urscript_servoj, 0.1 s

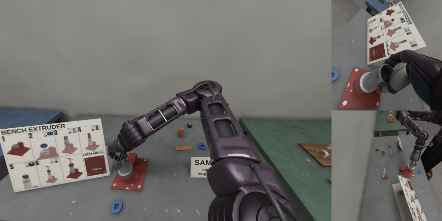R joints 103 43 -109 132 54 -60 71, 429 -46 193, 0 0 -100, 87 50 0, 40, tips 10 12 104, 22 63 105, 5 64 105, -8 36 47, -18 35 43. Torso joints 639. Base. Camera 122 -54 615, 65 -47 -59, -58 -81 0
servoj([1.7921, 0.7557, -1.9042, 2.3035, 0.9449, -1.0444, 1.2422])
rq_move(130)
set_thumb([0.010, 0.012, 0.104])
set_index([0.022, 0.063, 0.105])
set_middle([0.005, 0.064, 0.105])
set_ring([-0.008, 0.036, 0.047])
set_little([-0.018, 0.035, 0.043])
set_torso([0.639])
set_base([0.000, 0.000, 0.0000])

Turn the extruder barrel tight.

servoj([1.7883, 0.7479, -1.9007, 2.3073, 0.9358, -1.0632, 1.2721])
rq_move(172)
set_thumb([0.010, 0.011, 0.104])
set_index([0.022, 0.064, 0.105])
set_middle([0.005, 0.065, 0.105])
set_ring([-0.008, 0.036, 0.046])
set_base([0.000, 0.000, -0.0004])
